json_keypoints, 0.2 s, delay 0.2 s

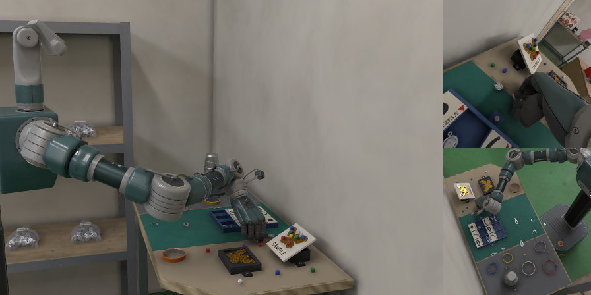R 617 -317 -5, 11 0 -99, 0 -100 0, 0, tips 17 36 106, 19 52 108, 6 43 74, -10 40 66, -21 39 59. Base. Camera -128 -1411 573, 48 85 -22, 87 -49 1
{"arm": {"points": [604.3, -316.4, 114.7, 617.1, -306.5, -4.6, 617.1, -326.5, -4.6], "thumb": [17.4, 36.4, 106.0], "index": [19.1, 52.3, 107.7], "middle": [6.4, 43.4, 73.7], "ring": [-9.6, 39.9, 65.7], "little": [-21.1, 38.9, 59.4]}, "base": [0.0, 0.0, 0.000]}

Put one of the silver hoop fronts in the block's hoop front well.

{"arm": {"points": [600.6, -313.9, 126.5, 617.3, -305.0, 7.6, 617.2, -325.1, 7.8], "thumb": [17.4, 38.4, 105.0], "index": [19.1, 49.2, 106.7], "middle": [6.5, 43.5, 68.5], "ring": [-9.6, 40.9, 61.6], "little": [-21.3, 40.0, 55.6]}, "base": [0.0, 0.0, -0.001]}
